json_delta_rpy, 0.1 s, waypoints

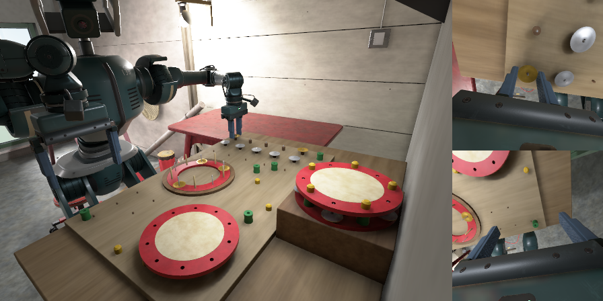R 375 -198 164, 0 0 -100, 0 -100 0, 110. L 281 389 41, 1 0 -100, 0 -100 0, 35. Base. Camera 869 -348 376, -60 69 -40, 77 64 -5

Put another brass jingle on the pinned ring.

{"right": {"position": {"x": -0.4, "y": 0.0, "z": 0.0}}, "left": {"position": {"x": 0.0, "y": 0.0, "z": 12.0}, "rotation": {"roll": 0.2, "pitch": 0.4, "yaw": 0.0}, "grip": 0.23}, "base": {"forward": 0.1, "left": -0.1, "turn_left": 0.0}}
